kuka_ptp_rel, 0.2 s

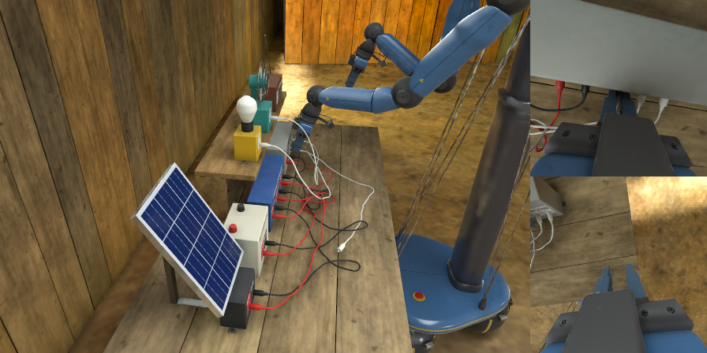R joints 17 -5 130 6 -106 -15, 427 -300 212, 33 0 -94, 1 -100 0, 28. L joints -25 28 55 -8 -68 27, 613 -2 49, 30 0 -95, 0 -100 0, 12. Torso joints 752. Base. Camera 495 1409 769, 14 -85 -51, -99 -16 -1

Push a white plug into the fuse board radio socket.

L: PTP_REL {A1 0.17, A2 1.00, A3 -1.53, A4 0.03, A5 0.54, A6 -0.11}
L: GRIP(0.2)
